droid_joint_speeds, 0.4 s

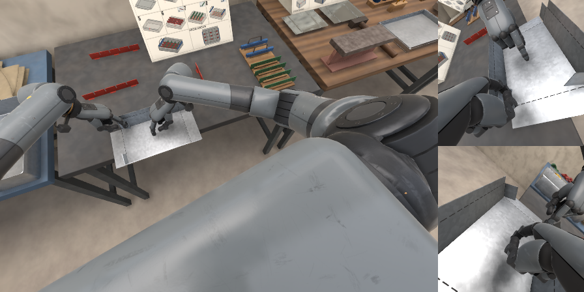R joints 32 31 -47 88 65 -63 -41, 535 -53 816, -1 -8 -100, 14 99 -8, 0, tips 35 77 94, 30 110 121, 6 40 65, -13 38 60. L joints 52 42 -62 75 84 -62 -43, 604 154 848, -6 24 -97, -19 95 25, 0, tips 35 -77 94, 29 -109 121, 6 -41 64, -13 -37 59. Torso joints 727. Base. Camera 98 -33 1459, 37 -21 -91, -50 -87 0

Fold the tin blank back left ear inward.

[0.00, 0.00, 0.00, 0.00, 0.00, 0.00, 0.00, 1.00, 0.000, 0.000, 0.000, 0.000, 0.000, 0.000, 0.000, 0.000, 0.000, 0.000, 0.000, 0.000, 0.04, -0.07, 0.00, -0.09, 0.00, -0.01, -0.02, 1.00, 0.000, 0.000, 0.000, 0.000, 0.000, 0.000, 0.000, 0.000, 0.000, 0.000, 0.000, 0.000, 0.000, 0.000, 0.000, 0.000]
